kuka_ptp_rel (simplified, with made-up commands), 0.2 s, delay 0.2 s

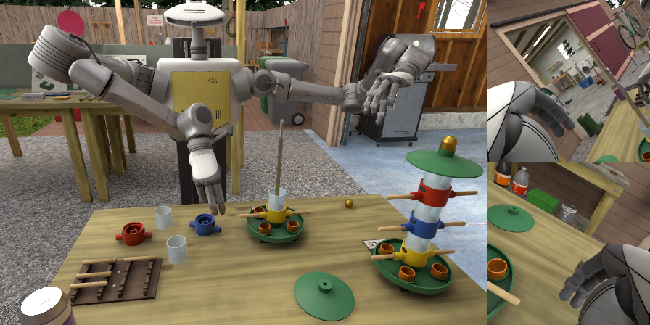R joints 103 42 -111 128 43 -65 133, 576 3 95, 2 16 -99, 100 -7 1, 38, tips 14 24 134, 25 78 135, 7 78 135, -11 43 71. L joints 14 78 22 106 123 -68 -29, 552 434 313, 30 -40 -87, -51 70 -50, 66, tips 12 -10 134, 25 -92 136, 7 -92 135, -11 -44 72. Torso joints 574. Base. Camera 1238 -65 513, -89 19 -41, 20 98 1

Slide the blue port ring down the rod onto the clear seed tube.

R: PTP_REL {A1 -4.25, A2 5.65, A3 -0.21, A4 1.91, A5 -7.97, A6 4.10, A7 2.42}
R: GRIP(67.1)
R: SET_thumb({thumb_x -0.8, thumb_y -4.1, thumb_z 0.1})
R: SET_index({index_x 0.0, index_y 3.8, index_z 0.0})
R: SET_middle({middle_x 0.0, middle_y 2.6, middle_z 0.0})
L: PTP_REL {A1 0.07, A2 -0.01, A3 0.02, A4 -0.23, A5 0.09, A6 -0.15, A7 -0.11}
L: GRIP(66.2)
SET_torso({t1 -0.9})
